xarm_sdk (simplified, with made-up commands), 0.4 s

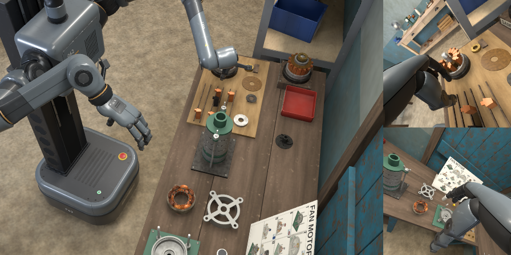R 478 -289 1184, 0 0 -100, 100 0 0, 96, tips 17 -13 122, 29 106 123, 6 107 125, -18 107 121. L 567 284 932, -7 1 -100, 36 -93 -4, 18, tips 17 -22 123, 26 -70 125, 6 -44 75, -13 -40 67. Base. Camera 879 -875 2143, -21 56 -80, 91 41 5
right.set_servo_cartesian([478.0, -288.6, 1184.2, -179.9, 0.0, 90.0])
right.set_gripper_position(850)
right.move_thumb(16.8, -12.7, 121.9)
right.move_index(29.1, 105.9, 123.5)
right.move_middle(5.6, 107.0, 124.6)
right.move_ring(-18.0, 106.8, 121.1)
left.set_servo_cartesian([567.1, 283.7, 932.0, -177.7, 3.6, 21.0])
left.set_gripper_position(158)
left.move_thumb(17.0, -22.4, 123.5)
left.move_index(25.6, -69.8, 124.7)
left.move_middle(5.6, -43.6, 74.9)
left.move_ring(-13.1, -40.3, 66.5)
base.move(0.0, 0.0, 0.0)

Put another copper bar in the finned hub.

right.set_servo_cartesian([478.0, -288.3, 1184.3, -180.0, 0.0, 90.0])
left.set_servo_cartesian([568.0, 250.5, 888.7, -179.7, 0.0, 22.9])
left.set_gripper_position(159)
left.move_thumb(17.0, -22.8, 123.4)
left.move_index(25.6, -69.6, 124.7)
left.move_middle(5.6, -43.6, 74.3)
left.move_ring(-13.1, -40.3, 66.7)
base.move(-0.1, 0.0, 0.0)
